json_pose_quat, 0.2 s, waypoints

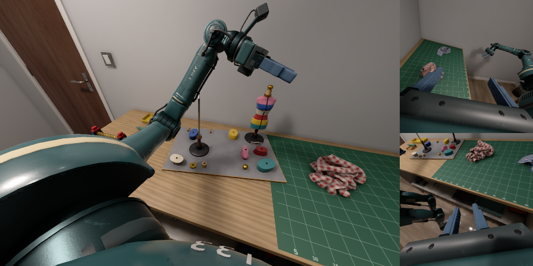R 356 -541 204, 39 66 -65, 86 -50 0, 29. L 491 126 445, 15 -93 -33, -97 -21 13, 105. Base. Head 42 37. Camera 94 58 525, 60 53 -60, 66 -75 0
{"right": {"position": [0.356, -0.541, 0.204], "rotation": [0.209, -0.786, -0.452, -0.365], "gripper": 0.029}, "left": {"position": [0.491, 0.126, 0.445], "rotation": [0.404, 0.658, -0.483, 0.413], "gripper": 0.105}, "base": [0.000, 0.000, 0.000], "head": [0.727, 0.648]}

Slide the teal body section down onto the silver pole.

{"left": {"position": [0.489, 0.090, 0.444], "rotation": [0.407, 0.705, -0.463, 0.350]}}
